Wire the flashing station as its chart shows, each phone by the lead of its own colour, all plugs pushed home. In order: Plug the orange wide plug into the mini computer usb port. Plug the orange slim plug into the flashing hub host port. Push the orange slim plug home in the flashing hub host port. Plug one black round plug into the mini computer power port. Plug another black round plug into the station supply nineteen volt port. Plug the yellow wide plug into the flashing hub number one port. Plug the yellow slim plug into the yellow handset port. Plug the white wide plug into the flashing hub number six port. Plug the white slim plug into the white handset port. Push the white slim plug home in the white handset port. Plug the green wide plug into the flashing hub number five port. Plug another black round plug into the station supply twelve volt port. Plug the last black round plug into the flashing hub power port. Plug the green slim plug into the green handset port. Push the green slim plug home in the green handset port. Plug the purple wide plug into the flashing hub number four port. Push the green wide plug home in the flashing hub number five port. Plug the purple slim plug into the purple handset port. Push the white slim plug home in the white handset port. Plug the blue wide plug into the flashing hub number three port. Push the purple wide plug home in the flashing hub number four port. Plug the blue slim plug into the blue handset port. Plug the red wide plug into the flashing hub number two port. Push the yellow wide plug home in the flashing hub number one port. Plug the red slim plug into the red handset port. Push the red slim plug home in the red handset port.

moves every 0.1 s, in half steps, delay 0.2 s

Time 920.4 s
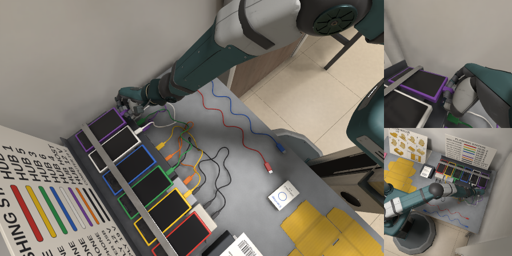C571 R434652308452576456433501574001t517536605i518558608m506545563e538548304

R499500498t501504498i501495497
Rt500499500i500501500
Rt500496501i500503500
Rt500495501i500504500
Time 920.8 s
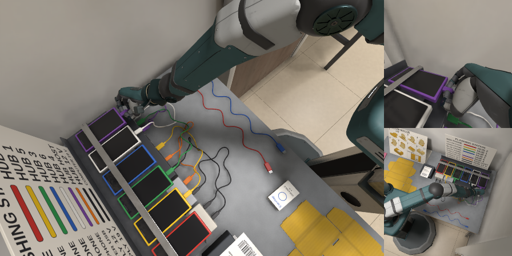C571 R434652308452576456433500574001t517536605i518558608m506545563e538548304

R500500500500500500500
Rt500499500
Ri499502500m500499504
R501500502m500498507
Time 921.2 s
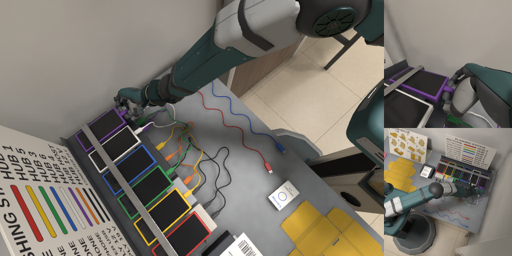C571 R434652307452576456432500574007t517531606i518562608m506545563e538548304

Rt500499501m500499508
R502500499m500500506
Rm500500503
R499500498m500500503
